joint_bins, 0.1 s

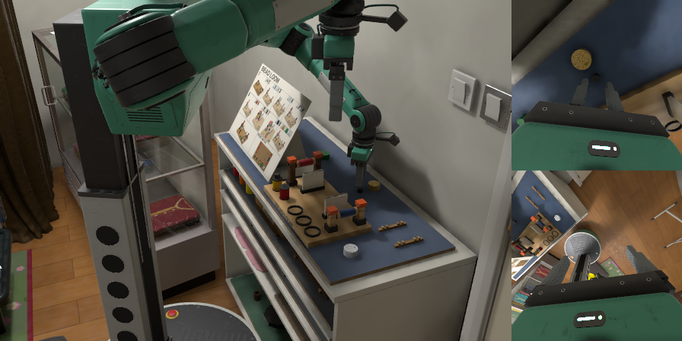R joints 132 61 -110 117 -65 97 -126, 467 -306 559, 0 0 -100, 0 -100 0, 110. L joints 62 46 -97 89 69 -63 34, 562 292 60, 0 0 -100, -26 -97 0, 34. Torso joints 799. Base. Camera 460 -1191 911, -13 86 -49, 99 14 -2

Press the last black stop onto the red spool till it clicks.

128 128 128 128 128 128 128 255 128 128 128 128 128 128 128 78 128 128 128 128
